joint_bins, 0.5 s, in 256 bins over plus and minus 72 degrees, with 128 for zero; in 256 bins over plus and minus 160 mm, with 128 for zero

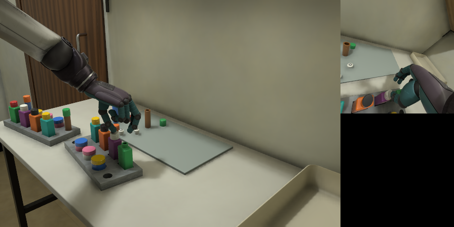R joints -39 11 -26 117 -52 42 98, 493 0 105, 8 -7 -99, 66 -74 11, 28, tips 15 27 123, 23 71 126, 6 70 125, -10 40 66, -21 39 60. Torso joints 633. Base. Camera 31 -572 430, 70 61 -37, 66 -75 1

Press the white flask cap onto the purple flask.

129 124 129 125 131 133 121 119 128 120 130 128 129 128 128 130 128 128 128 128 128 128 128 128 128 128 128
